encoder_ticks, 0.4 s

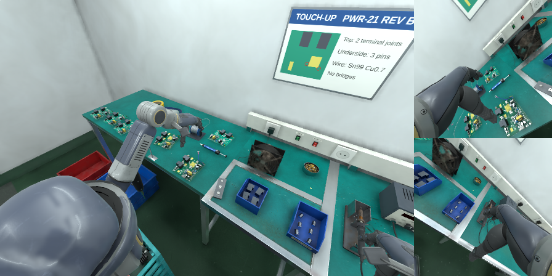R joints 73 48 -76 132 37 -97 35, 399 -228 219, 0 0 -100, 100 0 0, 96, tips 15 -12 123, 21 106 124, 4 106 125, -13 107 122, -28 104 102. L joints 69 49 -48 103 50 -81 -9, 520 380 265, 21 5 -98, -97 16 -20, 96, tips 15 12 123, 21 -106 124, 4 -106 125, -13 -107 122, -28 -104 102. Torso joints 579. Base. Head 32 40. Camera 106 46 699, 65 41 -65, 53 -85 0
2875,2591,1184,3552,2469,945,2450,96,15,-12,123,21,106,124,4,106,125,-13,107,122,-28,104,102,2837,2611,1502,3216,2612,1131,1946,96,15,12,123,21,-106,124,4,-106,125,-13,-107,122,-28,-104,102,579,0,0,2048,2412,2504

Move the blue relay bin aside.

2877,2591,1184,3555,2469,944,2450,96,15,-12,123,21,106,124,4,106,125,-13,107,122,-28,104,102,2839,2610,1503,3219,2612,1130,1946,96,15,12,123,21,-106,124,4,-106,125,-13,-107,122,-28,-104,102,579,93,8,2034,2411,2504
